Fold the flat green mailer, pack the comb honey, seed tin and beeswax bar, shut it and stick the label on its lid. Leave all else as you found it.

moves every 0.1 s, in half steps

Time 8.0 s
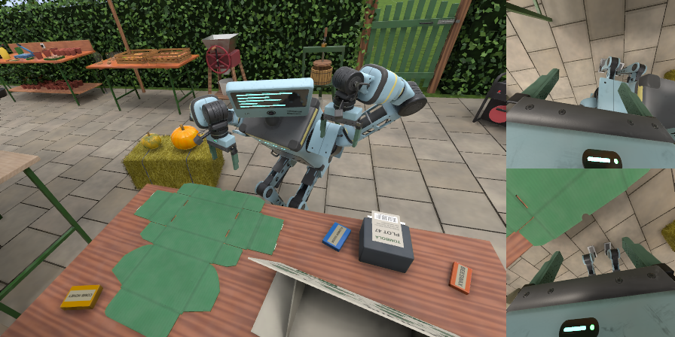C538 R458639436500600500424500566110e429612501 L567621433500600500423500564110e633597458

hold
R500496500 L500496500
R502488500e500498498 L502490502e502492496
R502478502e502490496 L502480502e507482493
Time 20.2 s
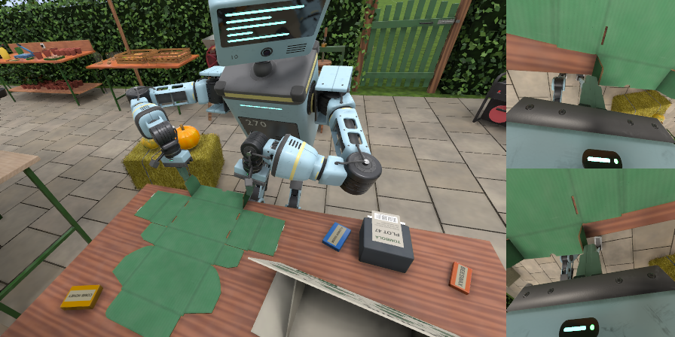C538 R419652429518598493409519536000e368590497 L481653405482598507409481536000e563614378

R544512484495500489500 L456512516505500511500
R540522486497500492500 L460522514503500508500
R533530487499500494500e507510472 L467530513502500504500
R529536489e507506471 L471536513502500502500
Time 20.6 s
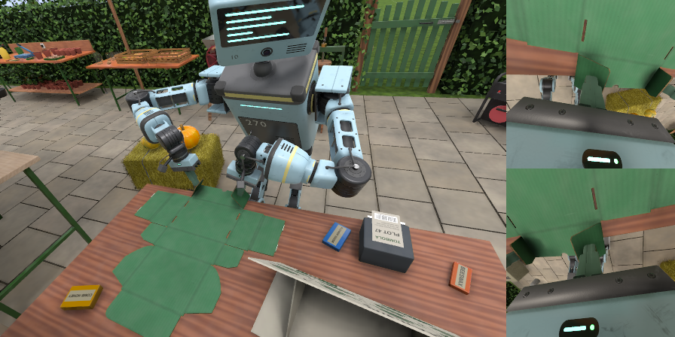C538 R428657426524597491410526536000e369593492 L472657408477597509410475536000e557618380

R523538490e506512474 L477540510e483516506
R517538494 L483540506
R508528497 L492526503
L498512502
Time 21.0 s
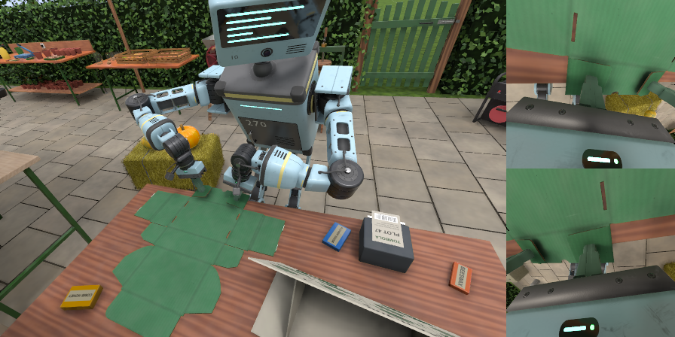C538 R432664424524597491410526536000e370596487 L469665410476597510410474536000e555622381

R498506500 L500506500
R496498500 L502498498
R487464505503500508500 L513466495497500492500
R475428510505500515500 L525430490493500485500
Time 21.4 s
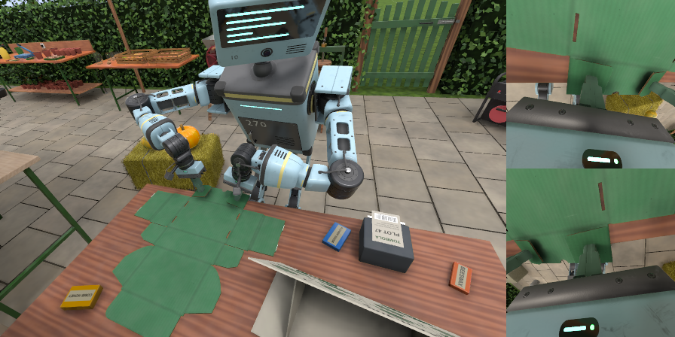C538 R431661424522597492410523536000e370594487 L470662409478597509410477536000e554620381

R458420516506500521500 L542418486492500481500
R444430521510500523500 L556428479492500477500
R430442521510500523500e496462524 L565442468492500477500
R420456517508500519500e495470532 L570456456492500479500e540436484
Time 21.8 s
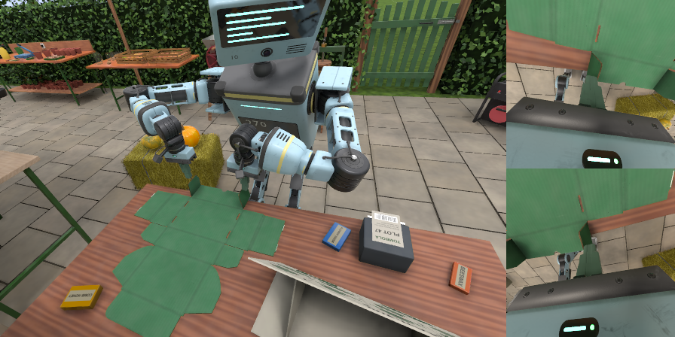C538 R419646429506600497407507537000e369586491 L481646405493600503407493537000e555609378

R413478506507500513500 L570476444495502485500e560440486
R410496494503500506500 L563494434499500494500e569470494
R407506485 L559508425e574494501
R403510483500500502500 L558510421
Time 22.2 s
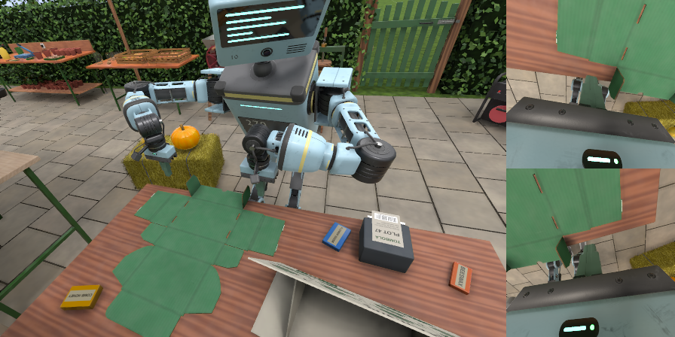C538 R399643428501600500407501537000e368585499 L495644391500600500407499537000e570601376

R405514483 L557512423
R405514481 L557512423498500500500
R409518481 L553518425
R416526480 L547528428
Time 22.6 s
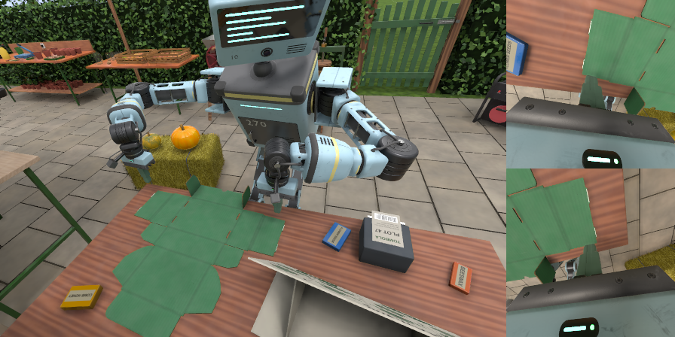C538 R381646425500600500407500537000e368587500 L506646376500600500407500537000e584602378

R432546477 L534548437
R448562475 L521562446
R473544483 L509544469e504510502
R493516493e501500490
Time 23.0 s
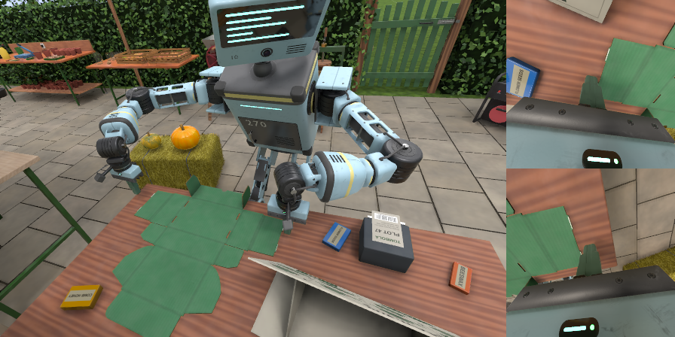C538 R367656420500600500407500537000e368591496 L513657363500600501407500537000e588605379

Re500492498
hold
hold
R511532493 L494532501
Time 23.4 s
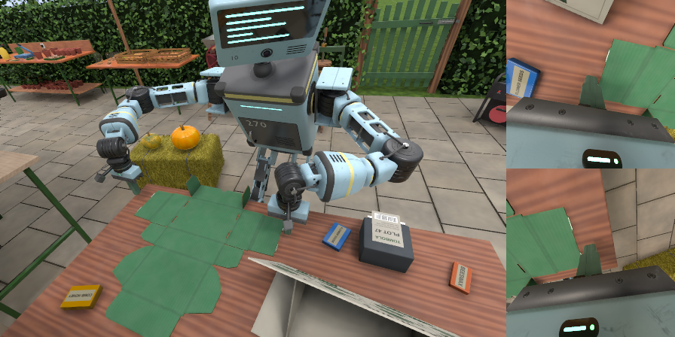C538 R367656420500600500407500537000e368590496 L513657363500600500407500537000e588605379

R521558488 L490558503
R521554488500498500500 L487554505
R515528491 L487530505
R515512495 L485514507
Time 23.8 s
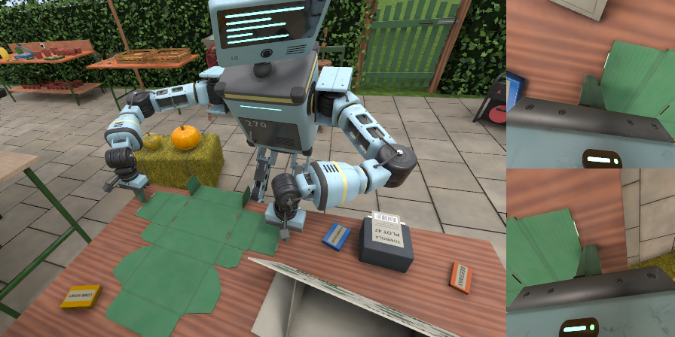C538 R371666418500600500407500536000e369594493 L510667364500600500407500537000e586610380

R515504495 L485504507
R511502495 L487504507
L492504503
hold
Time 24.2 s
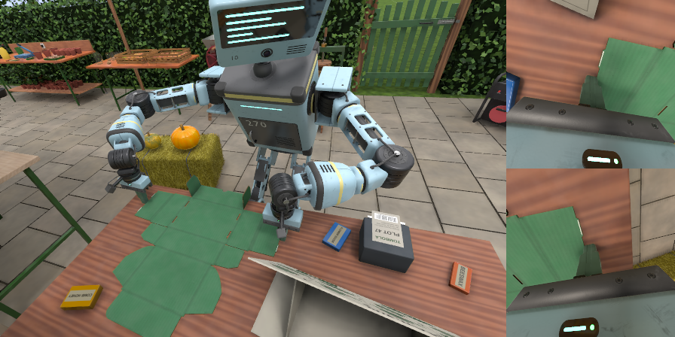C538 R373667417499600500407499537000e369594492 L509667364501600499407501537000e584610379

hold
R504492498 L496494502
R504480498500500498500 L496484502
R508466497498500496500 L494466501502500504500
R511456495497500492500 L491454505503500508500e506478499
